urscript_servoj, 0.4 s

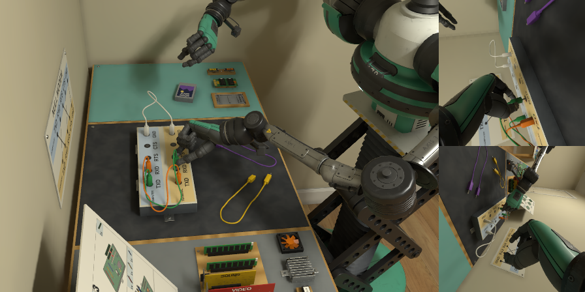R joints 128 105 -126 119 119 -36 -111, 476 -344 1021, 82 -3 -57, 3 100 -1, 14, tips 15 27 124, 15 68 126, 6 43 74, -10 40 66, -21 39 59. L joints 67 21 -87 93 7 -42 1, 572 -89 891, 81 11 -57, -15 99 -2, 0, tips 16 -36 125, 16 -58 126, 7 -45 62, -10 -43 56, -22 -42 51. Torso joints 275. Base. Camera 842 734 1629, -33 -71 -63, -93 37 7
servoj([2.2290, 1.8398, -2.2002, 2.0848, 2.0687, -0.6293, -1.9437]) # right
rq_move(218) # right
set_thumb([0.015, 0.027, 0.124]) # right
set_index([0.015, 0.068, 0.126]) # right
set_middle([0.006, 0.043, 0.074]) # right
set_ring([-0.010, 0.040, 0.066]) # right
set_little([-0.021, 0.039, 0.059]) # right
servoj([1.1619, 0.3625, -1.5180, 1.6203, 0.1172, -0.7294, 0.0182]) # left
rq_move(255) # left
set_thumb([0.016, -0.036, 0.125]) # left
set_index([0.016, -0.058, 0.126]) # left
set_middle([0.007, -0.045, 0.062]) # left
set_ring([-0.010, -0.043, 0.056]) # left
set_little([-0.022, -0.042, 0.051]) # left
set_torso([0.275])
set_base([0.000, 0.000, 0.0000])

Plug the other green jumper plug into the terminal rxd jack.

servoj([2.2290, 1.8390, -2.2006, 2.0843, 2.0689, -0.6290, -1.9435]) # right
set_thumb([0.014, 0.026, 0.124]) # right
set_middle([0.006, 0.043, 0.073]) # right
servoj([1.1602, 0.3609, -1.5189, 1.6163, 0.1173, -0.7276, 0.0182]) # left
set_thumb([0.019, -0.057, 0.116]) # left
set_index([0.020, -0.037, 0.117]) # left
set_middle([0.006, -0.045, 0.062]) # left
set_little([-0.021, -0.042, 0.051]) # left
set_base([0.000, 0.000, -0.0001])
